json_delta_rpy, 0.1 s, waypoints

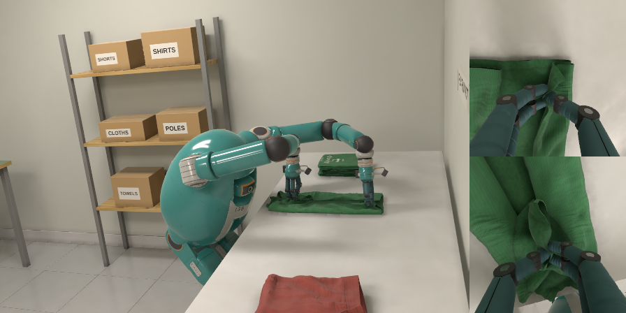R 292 153 43, 1 -3 -100, 1 -100 3, 0, tips 0 -5 142, 12 8 144, -12 8 145. L 593 204 30, 12 -22 -97, 26 -93 24, 0, tips 0 5 143, 12 -8 146, -12 -7 146. Base. Camera 1272 -1601 809, -56 78 -27, 82 56 -11

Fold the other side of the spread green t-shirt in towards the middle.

{"right": {"position": {"x": -0.1, "y": 1.3, "z": -0.1}, "rotation": {"roll": 0.1, "pitch": -0.1, "yaw": 0.0}, "grip": 0.21, "thumb": {"thumb_x": 0.0, "thumb_y": -18.5, "thumb_z": 4.0}, "index": {"index_x": 0.0, "index_y": 14.6, "index_z": 2.1}, "middle": {"middle_x": 0.0, "middle_y": 14.3, "middle_z": 2.0}}, "left": {"position": {"x": -0.5, "y": -0.1, "z": -0.1}, "grip": 0.21, "thumb": {"thumb_x": 0.0, "thumb_y": 19.2, "thumb_z": 2.0}, "index": {"index_x": 0.0, "index_y": -13.7, "index_z": 0.7}, "middle": {"middle_x": 0.0, "middle_y": -15.1, "middle_z": 0.7}}, "base": {"forward": -0.1, "left": 0.1, "turn_left": 0.0}}
